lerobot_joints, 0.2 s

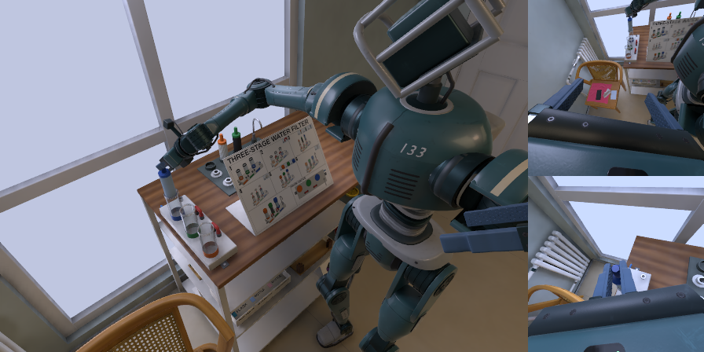R joints 50 74 -55 106 -151 80 83, 514 -513 279, 51 -58 -63, -75 -66 -1, 14. L joints 90 101 -36 130 -36 77 -40, 261 249 564, 42 -68 -60, -90 -22 -38, 110. Torso joints 498. Base. Camera 602 356 882, -36 -68 -64, -87 50 -4
{"right_j1.pos": 50.2, "right_j2.pos": 73.8, "right_j3.pos": -54.9, "right_j4.pos": 106.4, "right_j5.pos": -151.2, "right_j6.pos": 80.4, "right_j7.pos": 83.2, "right_grip.pos": 13, "left_j1.pos": 90.4, "left_j2.pos": 101.3, "left_j3.pos": -35.7, "left_j4.pos": 129.6, "left_j5.pos": -36.0, "left_j6.pos": 76.9, "left_j7.pos": -40.2, "left_grip.pos": 100, "t1.pos": 498.4, "forward.pos": 0.0, "left.pos": 0.0, "turn_left.pos": 0.0}

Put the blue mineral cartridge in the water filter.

{"right_j1.pos": 46.4, "right_j2.pos": 72.5, "right_j3.pos": -56.6, "right_j4.pos": 104.6, "right_j5.pos": -154.9, "right_j6.pos": 77.1, "right_j7.pos": 86.7, "right_grip.pos": 6, "left_j1.pos": 90.4, "left_j2.pos": 101.3, "left_j3.pos": -35.8, "left_j4.pos": 129.6, "left_j5.pos": -36.0, "left_j6.pos": 76.9, "left_j7.pos": -40.2, "left_grip.pos": 100, "t1.pos": 498.4, "forward.pos": 0.1, "left.pos": 0.0, "turn_left.pos": 0.0}
